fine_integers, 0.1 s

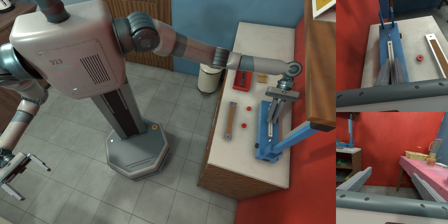R 323 -402 78, 74 67 -7, 67 -74 0, 128. L 405 770 76, 54 -41 -74, -60 -80 0, 15. Base. Camera 648 173 841, -53 12 -84, 31 95 -6
32281,-40221,7768,-18633,-7214,-17352,12800,40522,77048,7646,25907,-8649,10105,1480,0,0,0

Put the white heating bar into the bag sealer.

32311,-40184,7779,-18631,-7208,-17351,12800,40546,77038,7512,25900,-8640,10099,5480,-4,6,-1
